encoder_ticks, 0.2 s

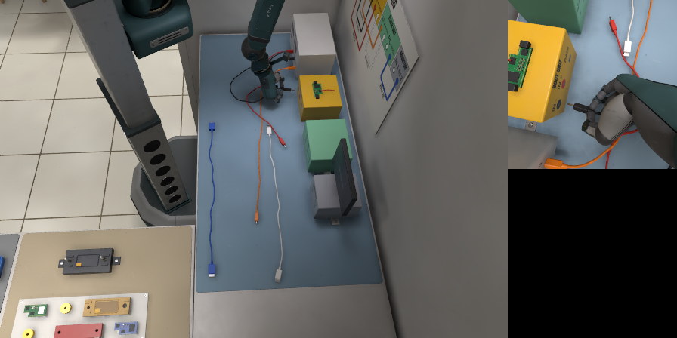R joints 34 68 126 -34 115, 394 -193 36, 73 17 -67, -50 -54 -68, 0, tips 18 37 106, 19 57 109, 7 45 63. Torso joints 847. Base. Camera -171 -873 1076, 26 39 -88, 85 -53 1
2431,2827,3476,1664,3360,0,18,37,106,19,57,109,7,45,63,847,0,0,2048

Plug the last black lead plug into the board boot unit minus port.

2433,2856,3486,1555,3313,0,19,45,102,20,49,103,7,45,63,847,0,0,2048
